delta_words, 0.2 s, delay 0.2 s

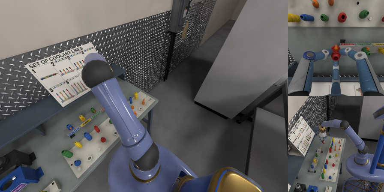R -256 573 557, 0 100 0, -94 0 -35, 19, tips 0 -18 145, 15 9 145, -14 8 145. Base. Camera 730, 0 74 67, 100 0 0

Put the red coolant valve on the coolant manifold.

R left 79 down 23 near 16 tipaway 0 close 15t500519490i477485484m525487484 B500500500
